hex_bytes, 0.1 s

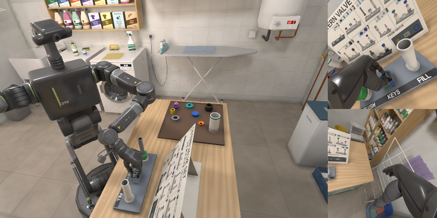R -464 335 314, 0 100 0, 59 0 -81, 96, tips 15 -12 123, 21 106 124, 4 106 125, -13 107 122, -28 104 102. L -178 734 539, -1 100 -3, -97 0 22, 7, tips 16 -31 124, 16 -61 126, 6 -45 62, -10 -43 55, -22 -42 50. Base. Camera 1654, -3 57 82, 100 6 0

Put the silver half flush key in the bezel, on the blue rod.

8008008008008008000008008008008008008008008008008008008008008008007FB7FD8048067F4800FFF800800800800800800800800800800800800800800800800800800
